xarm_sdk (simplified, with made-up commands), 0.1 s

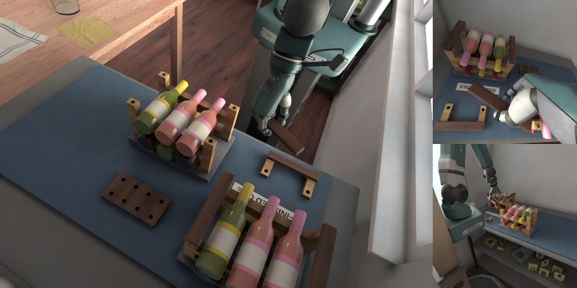R 410 156 1015, -30 32 -90, 89 -26 -38, 12, tips 15 29 124, 16 67 125, 6 44 65. Base. Camera 815 226 1427, -53 -27 -81, -61 78 13
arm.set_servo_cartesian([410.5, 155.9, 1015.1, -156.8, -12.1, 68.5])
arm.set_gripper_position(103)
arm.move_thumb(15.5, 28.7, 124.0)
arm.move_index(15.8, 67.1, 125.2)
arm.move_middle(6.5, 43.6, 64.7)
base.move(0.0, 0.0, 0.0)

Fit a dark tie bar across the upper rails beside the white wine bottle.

arm.set_servo_cartesian([425.6, 96.3, 1015.1, -155.4, -11.6, 56.5])
arm.set_gripper_position(0)
arm.move_thumb(16.1, 33.7, 122.9)
arm.move_index(16.4, 61.5, 124.0)
arm.move_middle(6.5, 43.6, 65.5)
base.move(-0.1, 0.0, 0.0)
